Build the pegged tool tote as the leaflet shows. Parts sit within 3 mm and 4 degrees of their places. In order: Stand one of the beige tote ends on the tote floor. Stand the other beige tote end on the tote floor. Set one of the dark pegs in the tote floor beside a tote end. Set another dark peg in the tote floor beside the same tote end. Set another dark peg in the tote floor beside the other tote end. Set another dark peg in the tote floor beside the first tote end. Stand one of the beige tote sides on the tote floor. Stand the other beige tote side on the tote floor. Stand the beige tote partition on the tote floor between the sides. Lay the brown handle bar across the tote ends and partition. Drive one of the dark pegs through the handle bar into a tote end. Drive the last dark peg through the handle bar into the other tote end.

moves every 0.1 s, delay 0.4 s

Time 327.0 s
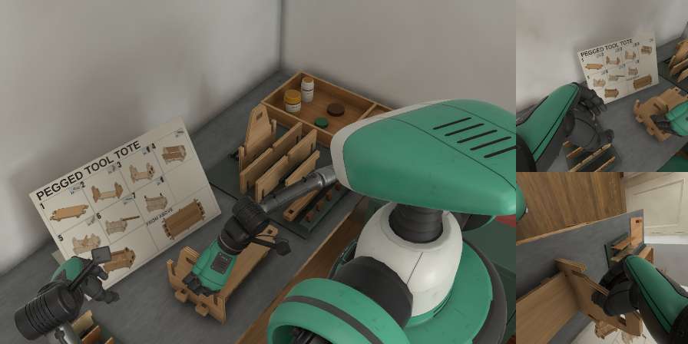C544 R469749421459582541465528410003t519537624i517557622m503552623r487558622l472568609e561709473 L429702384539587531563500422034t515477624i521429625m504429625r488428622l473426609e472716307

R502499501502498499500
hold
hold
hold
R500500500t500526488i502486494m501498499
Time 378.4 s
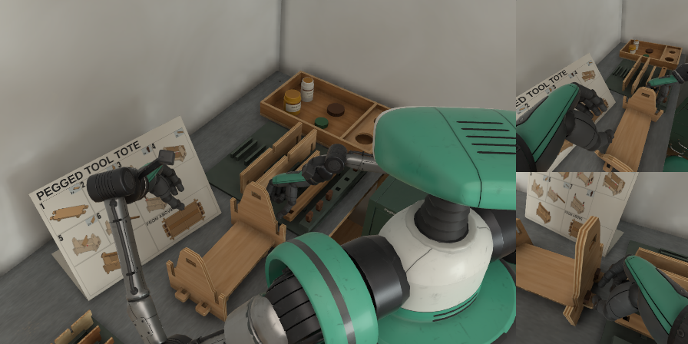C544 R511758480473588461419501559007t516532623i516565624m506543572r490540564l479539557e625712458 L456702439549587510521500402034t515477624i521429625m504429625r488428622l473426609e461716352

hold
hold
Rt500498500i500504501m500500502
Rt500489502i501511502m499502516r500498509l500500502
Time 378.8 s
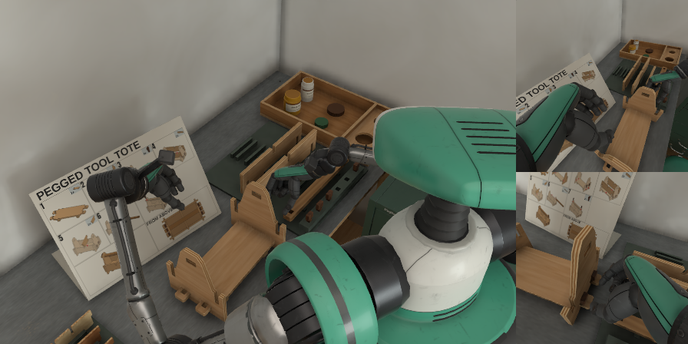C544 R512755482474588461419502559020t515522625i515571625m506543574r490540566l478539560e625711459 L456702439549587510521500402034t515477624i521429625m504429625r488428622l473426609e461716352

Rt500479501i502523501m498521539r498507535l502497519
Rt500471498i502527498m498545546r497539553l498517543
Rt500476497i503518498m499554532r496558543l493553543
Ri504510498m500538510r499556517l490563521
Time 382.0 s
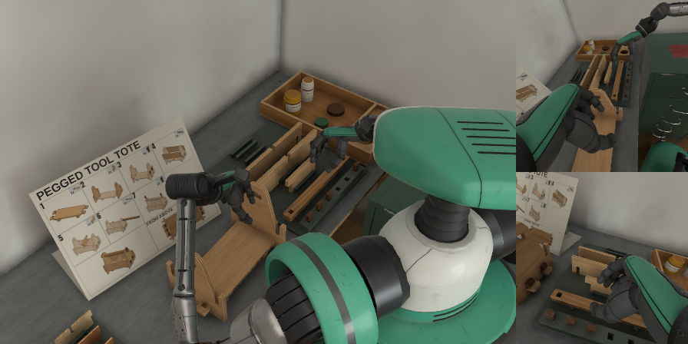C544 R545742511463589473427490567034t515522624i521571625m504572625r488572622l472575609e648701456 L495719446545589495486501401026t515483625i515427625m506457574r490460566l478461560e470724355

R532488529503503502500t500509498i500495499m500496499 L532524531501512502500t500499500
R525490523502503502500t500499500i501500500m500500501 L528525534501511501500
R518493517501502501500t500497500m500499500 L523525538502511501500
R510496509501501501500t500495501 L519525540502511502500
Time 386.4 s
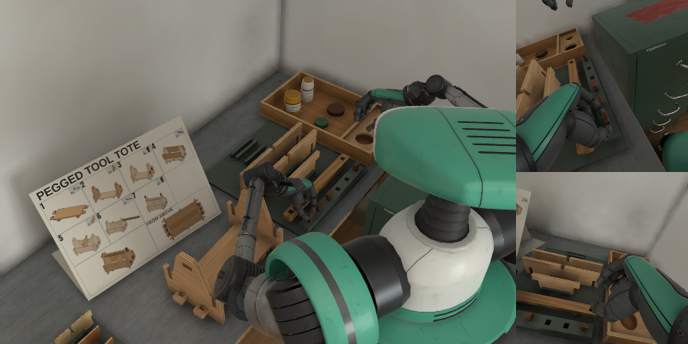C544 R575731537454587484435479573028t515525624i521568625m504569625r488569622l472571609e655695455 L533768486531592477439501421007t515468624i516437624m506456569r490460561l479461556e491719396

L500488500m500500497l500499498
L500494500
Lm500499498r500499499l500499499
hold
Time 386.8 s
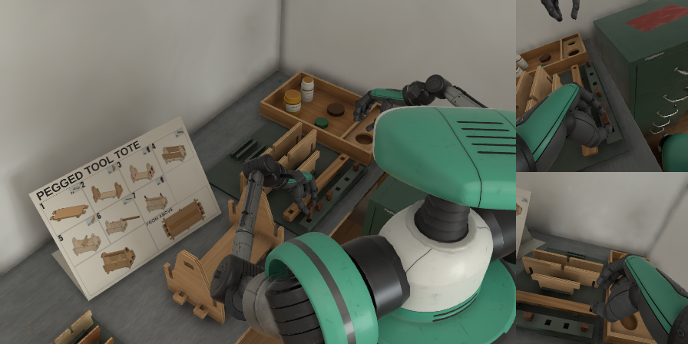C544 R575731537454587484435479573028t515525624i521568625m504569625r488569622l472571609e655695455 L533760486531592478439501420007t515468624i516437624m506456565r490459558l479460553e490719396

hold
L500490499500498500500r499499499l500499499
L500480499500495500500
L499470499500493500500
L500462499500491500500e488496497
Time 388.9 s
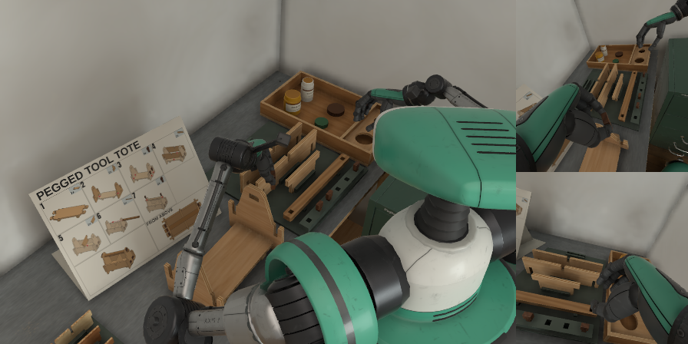C544 R574731537454587484435479573028t515525624i521568625m504569625r488569622l472571609e655695455 L503711463538592505505504400008t515469624i516437624m507455563r490458556l478458550e461713369

L458501466499488500500e505494454
L458501466499487500500e510498458
L458501467499487501500e515504464
L459503467500487501500
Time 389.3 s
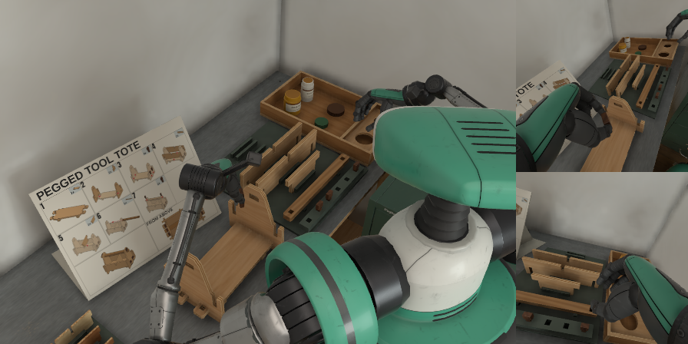C544 R574731537454587484435479573028t515525624i521568625m504569625r488569622l472571609e655695455 L485711448536592513524504403008t515469624i516437624m507455563r490458556l478458550e456710346

L460510468500486500500
L462519470500485500500
L470532476499484500500
L479543482499483500500
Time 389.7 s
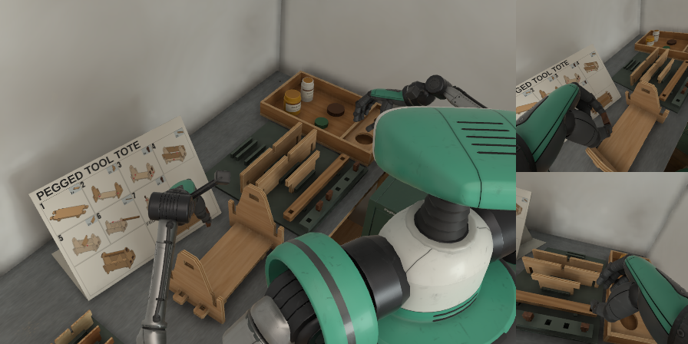C544 R574731537454587484435479573028t515525624i521568625m504569625r488569622l472571609e655695455 L467710434533592520542504410008t515469624i516437624m507455563r490458556l478458550e460709328

L489550490500484501500
L496553496500486501500
L500553499500488501500
L501550500500489500500
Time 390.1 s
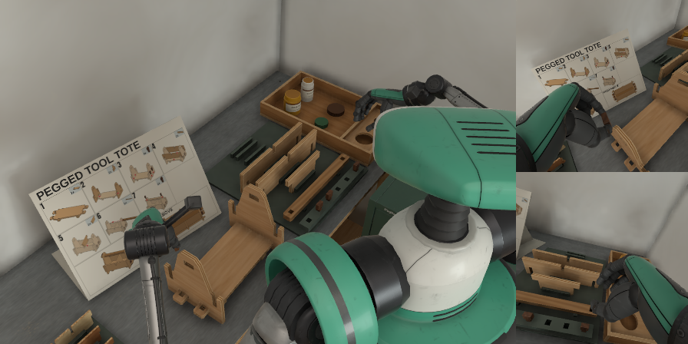C544 R574731537454587484435479573028t515525624i521568625m504569625r488569622l472571609e655695455 L451718422528592527561505421008t515469624i516437624m507455563r490458556l478458550e473716317

L502543502500492500500
L504536504500495500500t504478492r500499500
L505527505
L504520505
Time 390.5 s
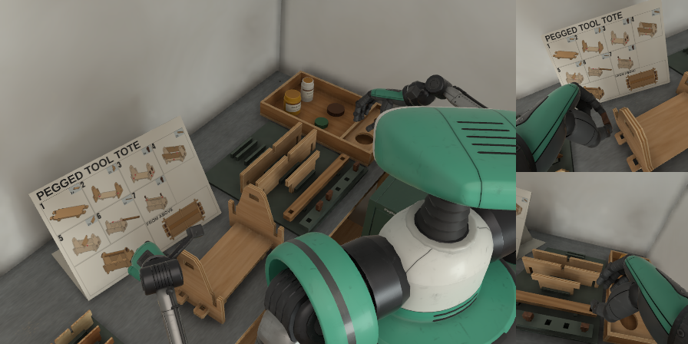C544 R575731537454587484435479573028t515525624i521568625m504569625r488569622l472571609e655695455 L448740419521592533577505436008t515469624i516437624m507455563r490458556l478458550e488722313

L502511503
hold
hold
L500500499500499500500
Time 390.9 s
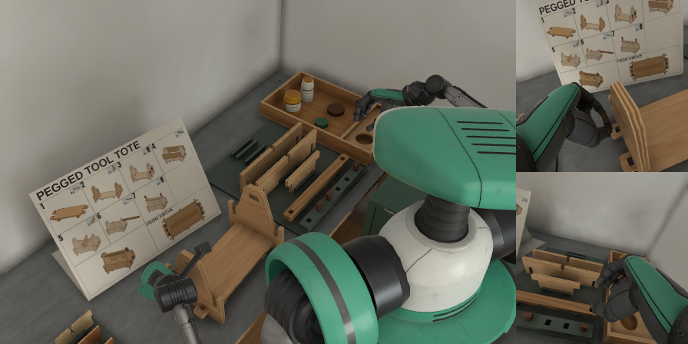C544 R574731537454587484435479573028t515525624i521568625m504569625r488569622l472571609e655695455 L449756421519592534582505443008t516469624i516437624m507455563r490457556l478458550e496726314

hold
hold
L501502501503501498500
L501505501506501496500
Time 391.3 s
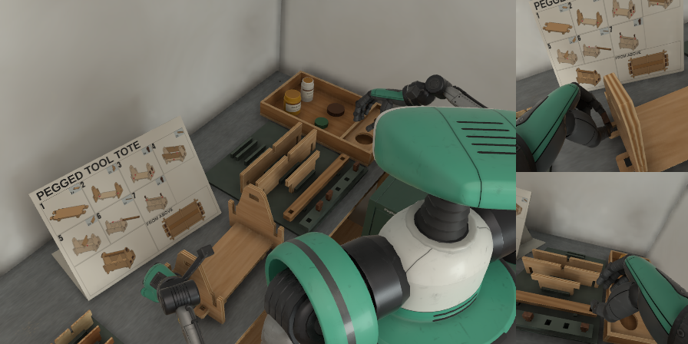C544 R574731537454587484435479573028t515525624i521568625m504569625r488569622l472571609e655695455 L450759422518592534582505443008t516469624i516437624m507455563r490457556l478458550e497727314

L500506501506500496500
L501505502505500497500
L502506503
L502506503t502478492i503518494
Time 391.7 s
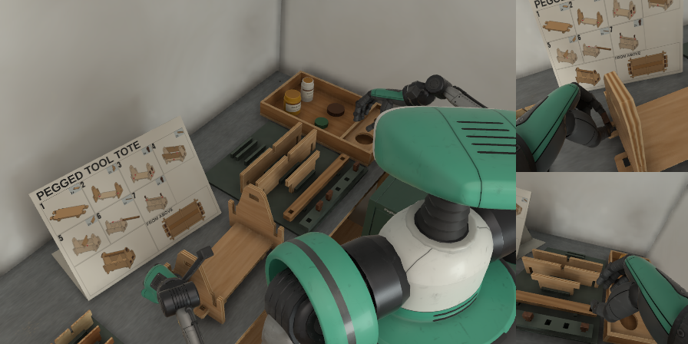C544 R575731537454587484435479573028t515525624i521568625m504569625r488569622l472571609e655695455 L450760422520591537582505443008t516469624i516437624m507455563r490457556l478458550e497727314

L501506502499499501500
L501506501498499502500
L501504500498500501500
L500501500
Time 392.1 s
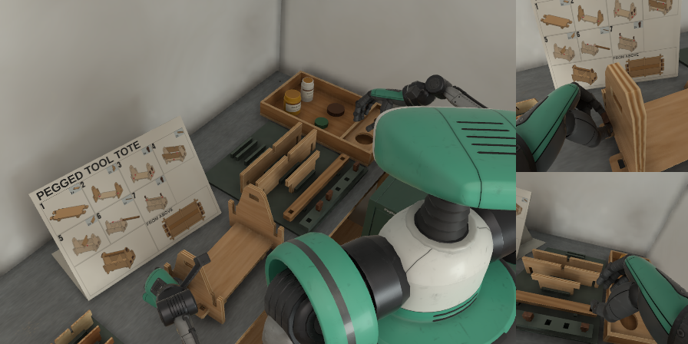C544 R574731537454587484435479573028t515525624i521568625m504569625r488569622l472571609e655695455 L451762423523588542582505443008t516469624i516437624m507455563r490457556l478458550e499727313

Li502520493
hold
hold
L501502501497500502500
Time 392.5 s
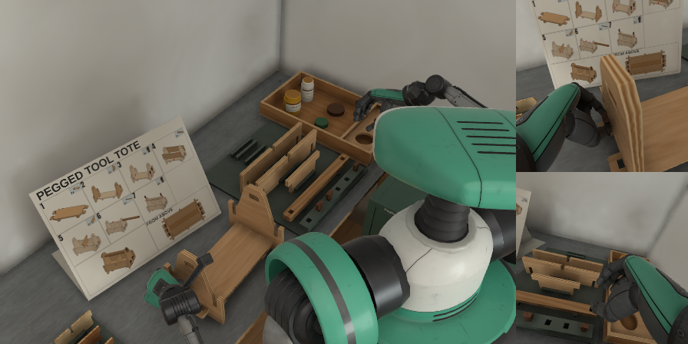C544 R574731537454587484435479573028t515525624i521568625m504569625r488569622l472571609e655695455 L451764423522589540582505443007t516468624i517436625m507455563r490457556l478458550e500728314

L502505501495500504500
L502508501495500503500
L501509501497500502500
L501508501
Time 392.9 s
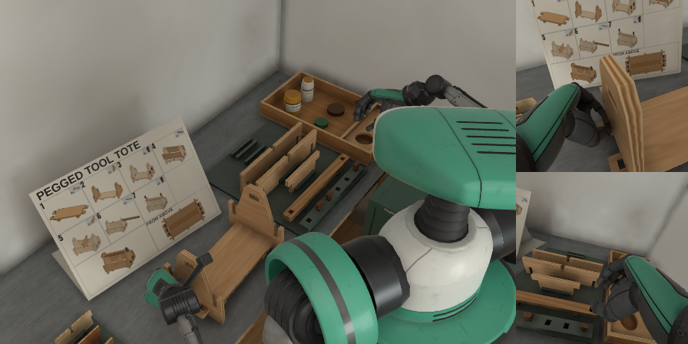C544 R574731537454587484435479573028t515525624i521568625m504569625r488569622l472571609e655695455 L451765423522589539582505443007t515468624i515437625m507455563r490457556l478458550e499728315

L501506501499500501500
hold
L500501501500500500500
hold
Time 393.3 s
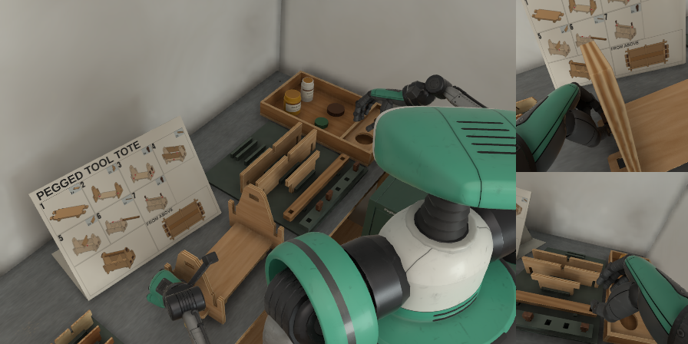C544 R574731537454587484435479573028t515525624i521568625m504569625r488569622l472571609e655695455 L451768424518592534582505443007t516468624i515437625m507455563r490457556l478458550e500729316

hold
hold
hold
L500501500e490495495
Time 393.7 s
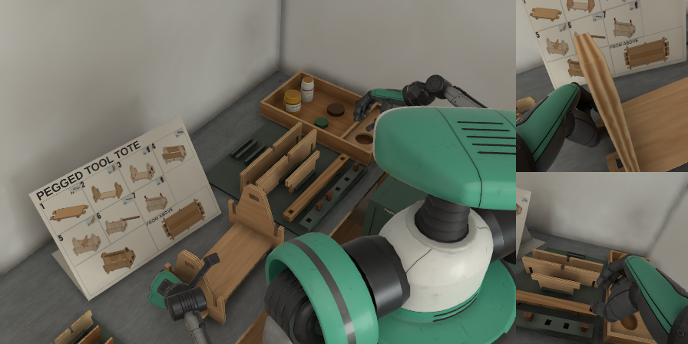C544 R575731537454587484435479573028t515525624i521568625m504569625r488569622l472571609e655695455 L451769424517593534582505443007t515468624i515437625m507455562r490457556l478458550e500730317

Le480489490
Le477486489
L500501499e479486491
Le487492495
hold
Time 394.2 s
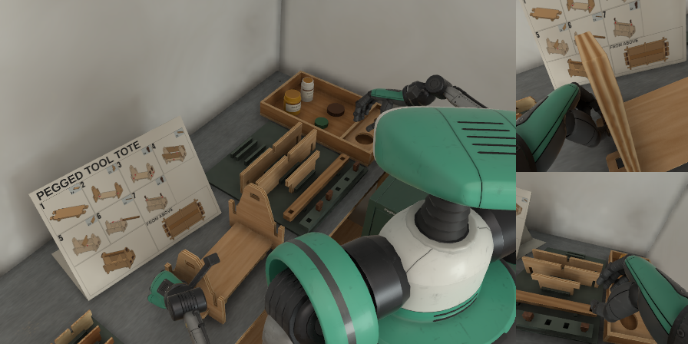C544 R575731537454587484435479573028t515525624i521568625m504569625r488569622l472571609e655695455 L451769424517593534582506443007t515468624i515437625m507455562r490457556l478458550e499729316

hold
hold
Lt501487496i502512496
Lt500498500i500502500
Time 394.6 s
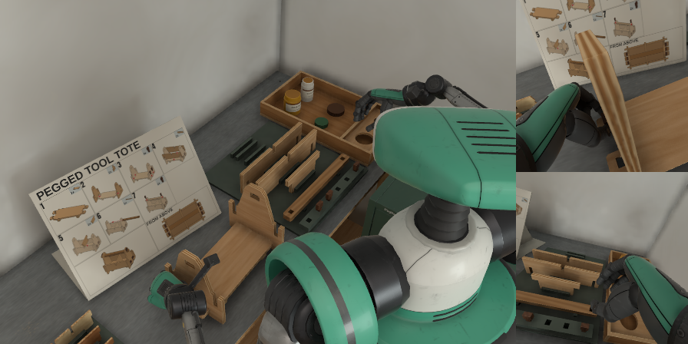C544 R574731537454587484435479573028t515525624i521568625m504569625r488569622l472571609e655695455 L451769424517593534582506443007t515468624i515437625m507455562r490457556l478458550e491724313

Lt500501500i500499500
Lt500501500i500499500
Lt500502500i500498500
Lt500502500i500498500
Lt500508500i500494500m500501503r500502502l501501502
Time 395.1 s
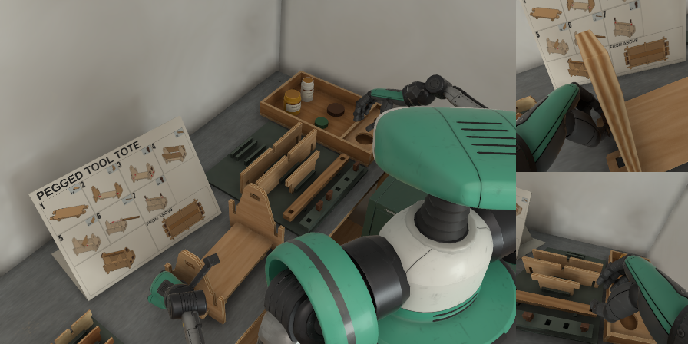C544 R575731537454587484435479573028t515525624i521568625m504569625r488569622l472571609e655695455 L451769424517593534582506443008t515469624i515436625m507455563r490457556l478458550e490724313

Li500495500m500502507r500503504l500501503
Lt500505500i500497500m500502507r500502507l501502506
Lm500500506l500501503
L500497499m500500505r500501503l501502503
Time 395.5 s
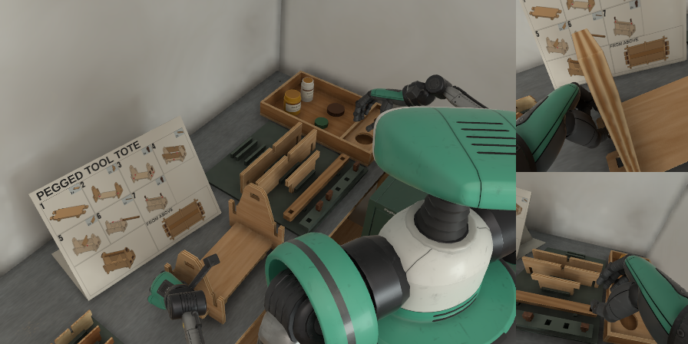C544 R574731537454587484435479573028t515525624i521568625m504569625r488569622l472571609e655695455 L451770424517593534582506443013t515471624i515433625m507455563r490457556l478458550e490724313

L498490497m500500502r500500502l501501503
L495482493m500500502r500500502
L493476489r500500502
L490470489500502499500l500500501
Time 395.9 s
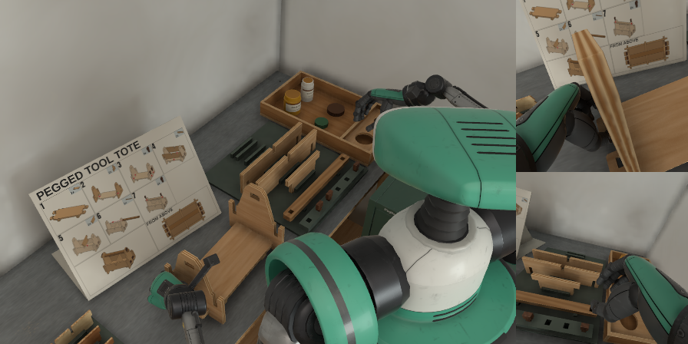C544 R574731537454587484435479573028t515525624i521568625m504569625r488569622l472571609e655695455 L451769424517593534582506443020t515478624i515429625m507457571r490460563l478460556e490724313

L488461493500505499500r500500501l500500501
L486454499499508500500
L485452505499511500500
L485451510500513499500
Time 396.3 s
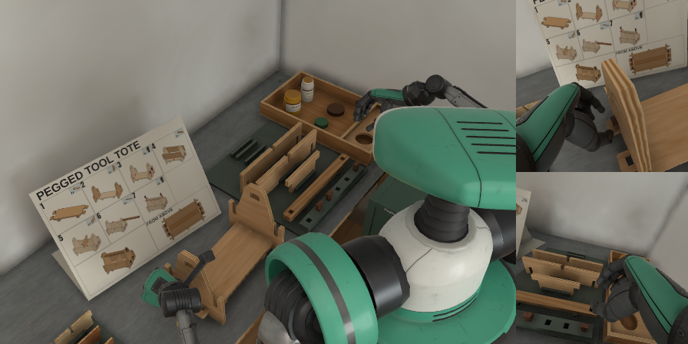C544 R574731537454587484435479573028t515525624i521568625m504569625r488569622l472571609e655695455 L449761421517592534582506443020t515478624i515429625m507457573r490460565l479461559e489721310

L486451513500514499500
L490451516499514500500
L499454521499516500500e462469520
L509460527500518499500
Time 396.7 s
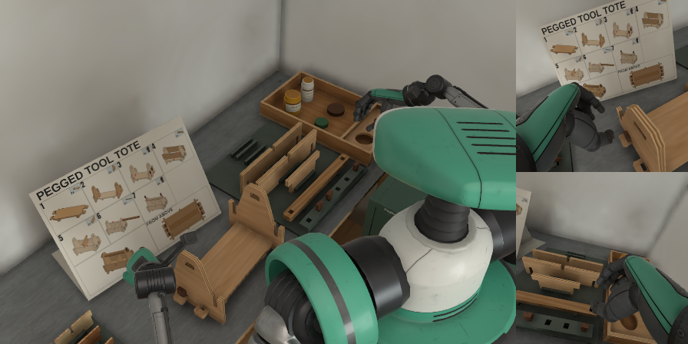C544 R574731537454587484435479573028t515525624i521568625m504569625r488569622l472571609e655695455 L443741421522593531574505432020t515478624i515429625m507457574r490460566l479461559e477712308

L521471532500518499500
L528482533500516499500
L528492528500512499500e480470523
L526498524500509499500e491501525
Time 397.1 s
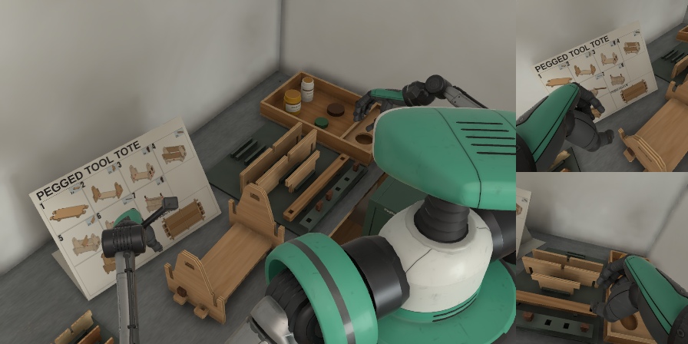C544 R574731537454587484435479573028t515525624i521568625m504569625r488569622l472571609e655695455 L441720429529593524556504417020t515478624i515429625m507457574r490460566l479461559e461700316

L529499525501509499500e498526532
L535500531501511500500e500533542
L540501535500513500500
L542499537500514500500
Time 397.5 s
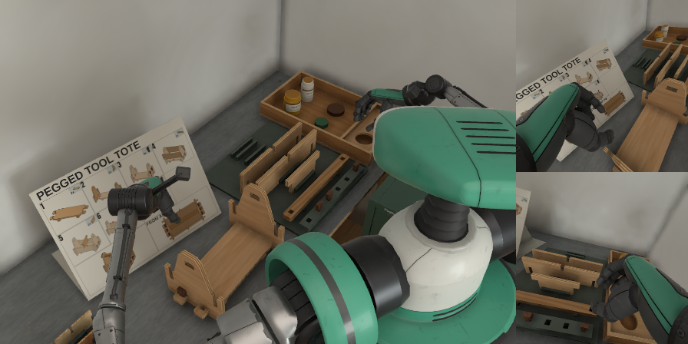C544 R575731537454587484435479573028t515525624i521568625m504569625r488569622l472571609e655695455 L453713442534593516536503407020t515478624i515429625m507457574r490460566l479461559e448684326

L542499536500513500500
L541500535501513500500
L541501534501513500500
L541503533500513500500
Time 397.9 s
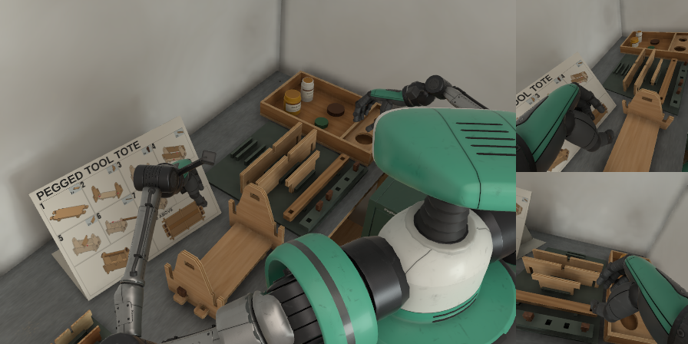C544 R574731537454587484435479573028t515525624i521568625m504569625r488569622l472571609e655695455 L468713455537592509519502402020t515478624i515429625m507457574r490460566l479461559e448697344

L541507531500513500500
L541513529500514500500
L542519527500514500500
L541524523501514500500
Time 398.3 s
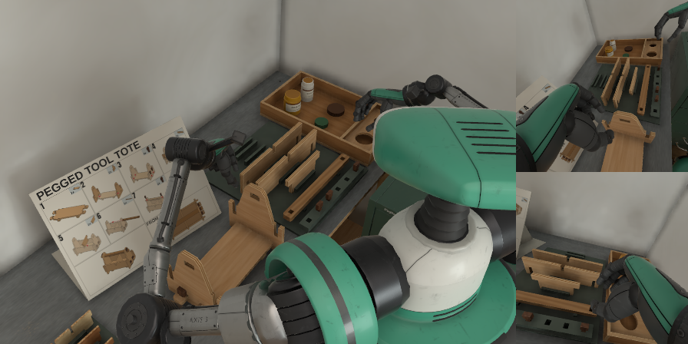C544 R574731537454587484435479573028t515525624i521568625m504569625r488569622l472571609e655695455 L487714470538592501499502400020t515478624i515429625m507457574r490460566l479461559e453703366

L539528519501513499500
L537533516500513499500
L536535515500513500500
L536536514501513500500
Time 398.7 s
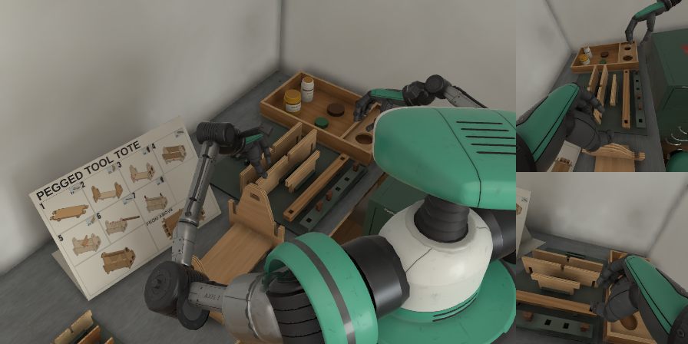C544 R574731537454587484435479573028t515525624i521568625m504569625r488569622l472571609e655695455 L505720482538592492477501403020t515478624i515429625m507457574r490460566l479461559e462706384

L536537513501512500500e525501520
L535537513500512500500e526497522
L532535512500511500500
L525536510500509499500
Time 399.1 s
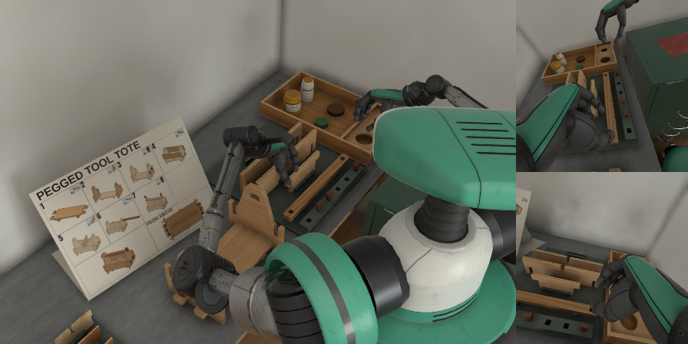C544 R574731537454587484435479573028t515525624i521568625m504569625r488569622l472571609e655695455 L522735489536592484458501409020t515478624i515429625m507457574r490460566l479461559e473709394

L516532507501506499500
L508526503501503500500
L503518501
L500508500
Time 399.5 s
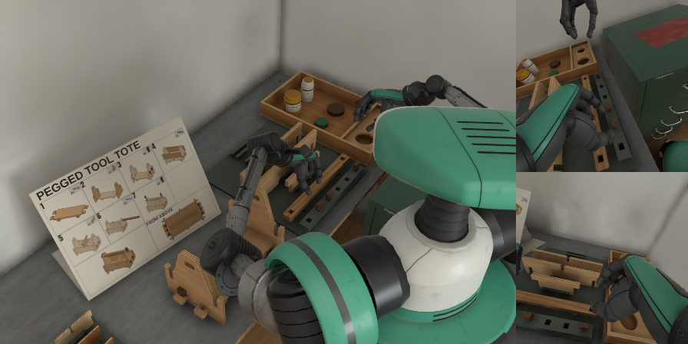C544 R575731537454587484435479573028t515525624i521568625m504569625r488569622l472571609e655695455 L537751494532592477442500419020t515478624i515429625m507457574r490460566l479461559e485708404

hold
hold
L500500500
Le497497501
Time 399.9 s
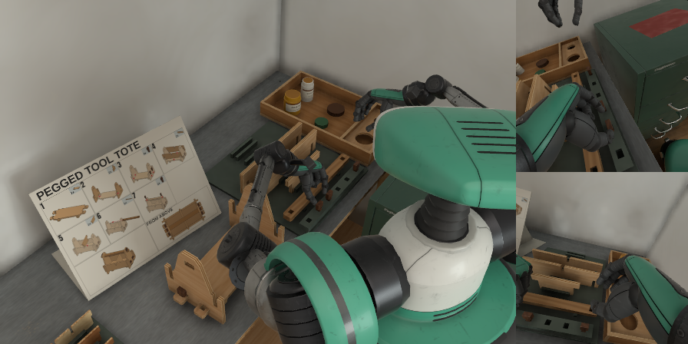C544 R574731537454587484435479573028t515525624i521568625m504569625r488569622l472571609e655695455 L540761495532592476438501421020t515478624i515429625m507457574r490460566l479461559e493709408

Le491491503
L500500499e487486504
Le486484505
L499500499e487483505
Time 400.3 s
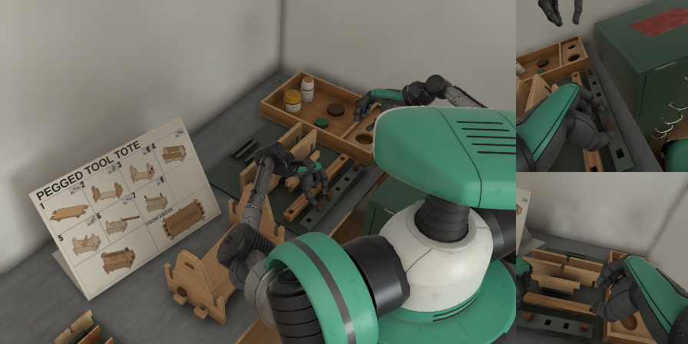C544 R575731537454587484435479573028t515525624i521568625m504569625r488569622l472571609e655695455 L540761495532592476438501421020t515478624i515429625m507457574r490460566l479461559e493709407

Le490483506
L499500500e492482506
Le494482507
L499500499499500500500e495482507
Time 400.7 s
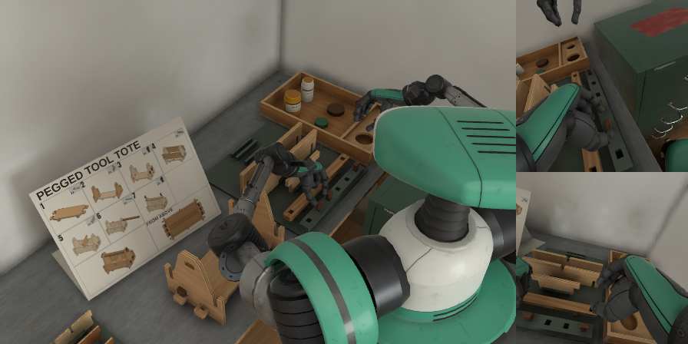C544 R574731537454587484435479573028t515525624i521568625m504569625r488569622l472571609e655695455 L540761495531592476438501421020t515478624i515429625m507457574r490460566l479461559e489704409

Le497482507
L500500499e498483506
L500500500e500483506
Le501488504
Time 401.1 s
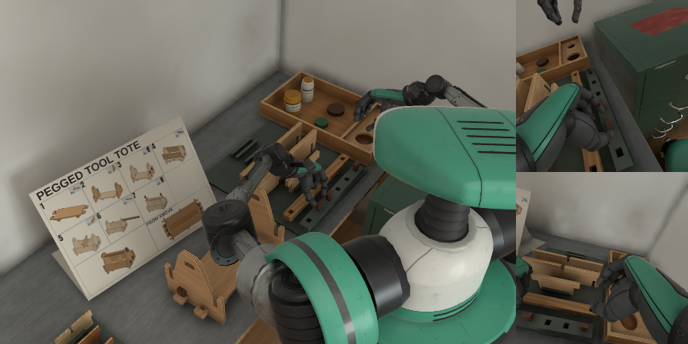C544 R575731537454587484435479573028t515525624i521568625m504569625r488569622l472571609e655695455 L540761495531592477438501421020t515478624i515429625m507457574r490460566l479461559e485696412

L499499500500499500500
hold
hold
hold
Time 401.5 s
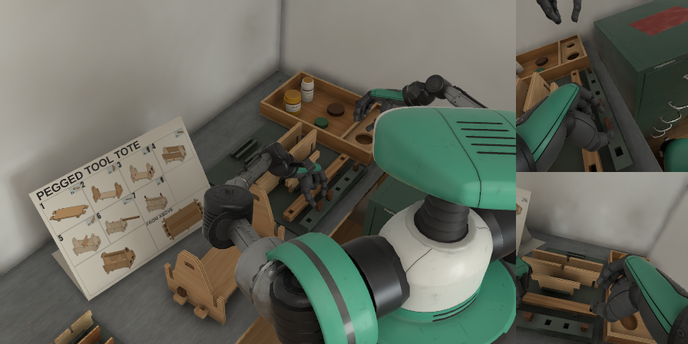C544 R574731537454587484435479573028t515525624i521568625m504569625r488569622l472571609e655695455 L540761495531592476438501421020t515478624i515429625m507457574r490460566l479461559e484688415

L502507500500501499500
L503513501501501499500
L503515501501501499500
L501514500
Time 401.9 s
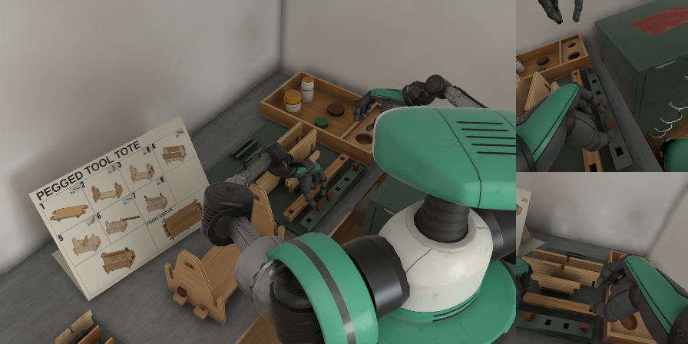C544 R574731537454587484435479573028t515525624i521568625m504569625r488569622l472571609e655695455 L540761495532592476439501421020t515478624i515429625m507457574r490460566l479461559e484687415

L500509499
hold
L500500500
hold
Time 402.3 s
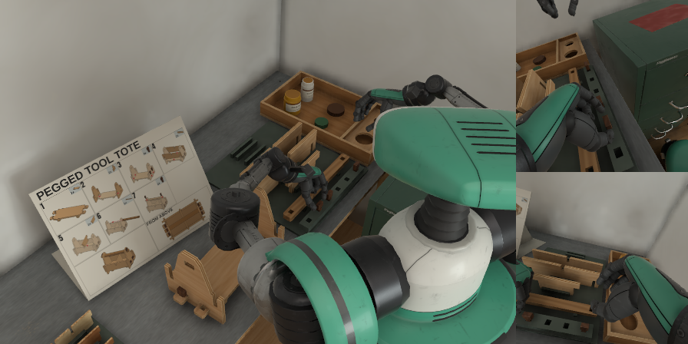C544 R575731537454587484435479573028t515525624i521568625m504569625r488569622l472571609e655695455 L541766496533592477438502422020t515478624i515429625m507457574r490460566l479461559e487691415

Lt500498500i500502500
Lt500492500i500508500
Lt500497500i500504500
Lt501493499i501506499r500500499l500500499
Lt500499500i500502500r501500500l500500501
Lt500497500i500503500r500500501
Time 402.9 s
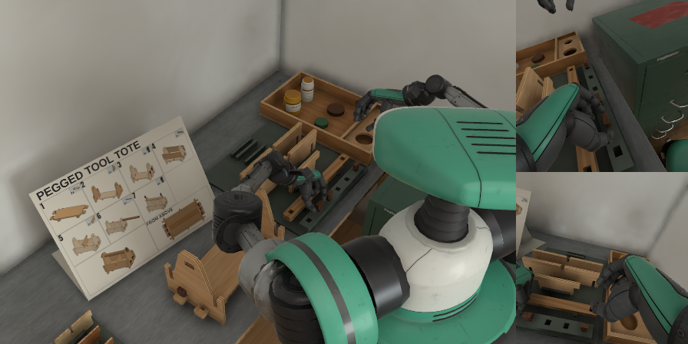C544 R574731537454587484435479573028t515525624i521568625m504569625r488569622l472571609e655695455 L541768496532592477438502422020t515477624i515429625m507457574r490460566l479461559e489693415

Lt500499500i500501500
Lt501489497i501510497m500500498r500500498l500499498
Lt502481494i503518494m500500497r500500497l501500497
Lt502479493i503520493m500500497r500500497l501499497
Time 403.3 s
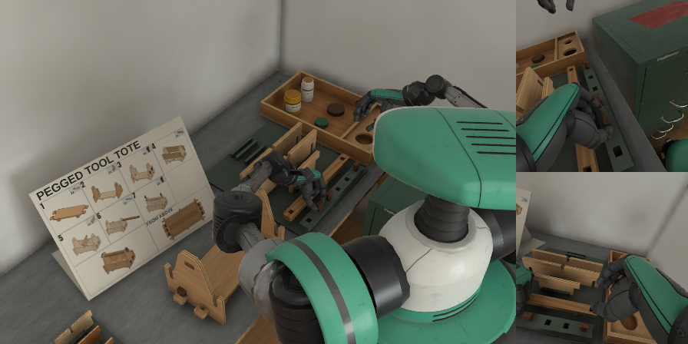C544 R574731537454587484435479573028t515525624i521568625m504569625r488569622l472571609e655695455 L541768496532592477438502422010t515471624i516435625m507457574r490460566l478461559e489693415

L500499500i503520492m500500497r500500497l501499497
L500494500m500500497r500500497
L500488500m500500497r500500497l500500498
L500484499t502479493m500500497r500500497l500500498
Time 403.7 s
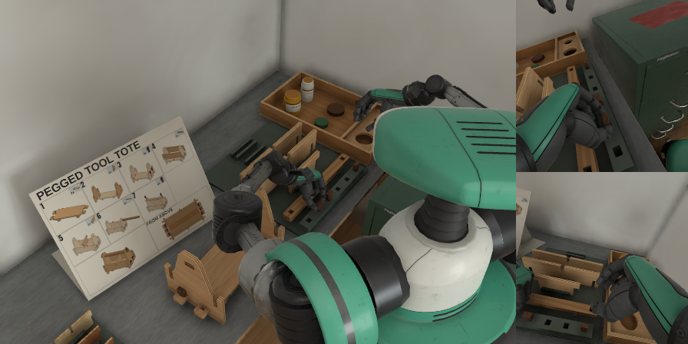C544 R574731537454587484435479573028t515525624i521568625m504569625r488569622l472571609e655695455 L541768496532592477438502422007t515469624i516437625m507457572r490460565l479461558e489693415

L500482499
L500483500i503519493m500500497r500499497l500499498
L500486500
L500493500e498492501
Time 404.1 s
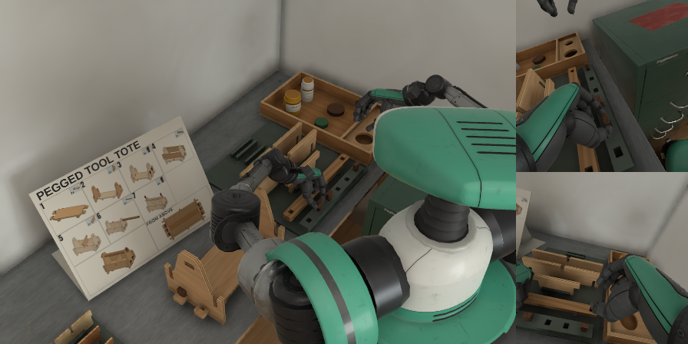C544 R574731537454587484435479573028t515525624i521568625m504569625r488569622l472571609e655695455 L541765496532592477438502422007t515469624i515438624m507457568r490460561l479460555e487691415

L500497500m500499498r499499499l500499498
hold
hold
L500492500m500499500r500499499
